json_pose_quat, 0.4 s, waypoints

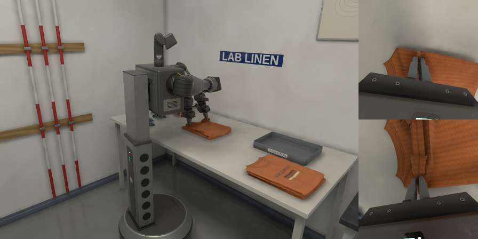R 392 158 64, 25 21 -95, 22 -96 -16, 8. L 591 192 64, 38 -1 -92, 15 -99 7, 6. Base. Camera -647 -1426 736, 48 81 -32, 86 -51 1
{"right": {"position": [0.392, 0.158, 0.064], "rotation": [0.094, -0.981, -0.101, -0.136], "gripper": 0.008}, "left": {"position": [0.591, 0.192, 0.064], "rotation": [0.019, 0.978, 0.080, 0.194], "gripper": 0.006}, "base": [0.000, 0.000, 0.000]}

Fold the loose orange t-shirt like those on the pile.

{"right": {"position": [0.389, 0.171, 0.038], "rotation": [0.096, -0.981, -0.102, -0.137]}, "left": {"position": [0.588, 0.206, 0.038], "rotation": [0.019, 0.977, 0.080, 0.195], "gripper": 0.007}}
